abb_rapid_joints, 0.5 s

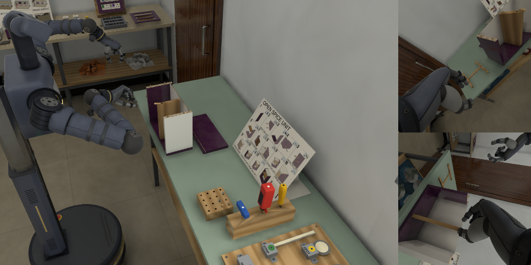R joints 65 28 -87 141 3 -92 11, 440 -16 1118, 81 -26 -52, 33 94 4, 8, tips 15 30 124, 15 63 125, 6 44 75, -10 40 66, -21 39 59. L joints 50 93 -39 125 85 -63 21, 439 360 1161, 0 0 -100, -97 26 0, 36, tips 15 -21 124, 23 -72 125, 6 -72 125, -10 -40 66, -22 -39 60. Torso joints 797. Base. Camera 163 -1445 2086, 31 72 -63, 92 -39 1
T_ROB_R: MoveAbsJ [65.4,27.7,-86.6,141.0,2.6,-92.0,10.7], vmax, fine, tool0;
T_ROB_R: g_MoveTo 8.1;
T_ROB_R: Set_thumb [15.0,30.3,124.5];
T_ROB_R: Set_index [15.3,62.9,125.2];
T_ROB_R: Set_middle [6.3,43.9,74.6];
T_ROB_R: Set_ring [-10.1,40.3,66.2];
T_ROB_R: Set_little [-21.0,39.3,59.4];
T_ROB_L: MoveAbsJ [49.6,93.0,-38.9,125.3,85.4,-62.8,21.1], vmax, fine, tool0;
T_ROB_L: g_MoveTo 35.9;
T_ROB_L: Set_thumb [15.1,-21.2,124.2];
T_ROB_L: Set_index [23.2,-71.8,124.9];
T_ROB_L: Set_middle [5.9,-72.3,124.9];
T_ROB_L: Set_ring [-10.2,-39.9,66.1];
T_ROB_L: Set_little [-21.7,-38.7,59.8];
Set_torso [797.3];
Set_base [0.0,0.0,0.0];

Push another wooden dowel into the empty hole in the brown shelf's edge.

T_ROB_R: MoveAbsJ [63.3,22.6,-100.9,131.1,-27.1,-94.4,11.0], vmax, fine, tool0;
T_ROB_R: g_MoveTo 8.3;
T_ROB_R: Set_thumb [15.1,30.9,124.2];
T_ROB_R: Set_index [14.8,64.1,125.5];
T_ROB_R: Set_middle [6.2,43.8,74.6];
T_ROB_R: Set_ring [-9.6,40.4,65.5];
T_ROB_R: Set_little [-20.6,39.3,59.4];
T_ROB_L: MoveAbsJ [49.6,93.0,-38.9,125.3,85.4,-62.7,21.1], vmax, fine, tool0;
T_ROB_L: g_MoveTo 35.6;
T_ROB_L: Set_thumb [15.0,-20.8,124.2];
T_ROB_L: Set_index [23.4,-71.0,125.4];
T_ROB_L: Set_middle [6.3,-72.0,124.9];
T_ROB_L: Set_ring [-10.3,-40.6,65.4];
T_ROB_L: Set_little [-21.4,-38.6,59.8];
Set_base [-0.1,0.0,0.0];
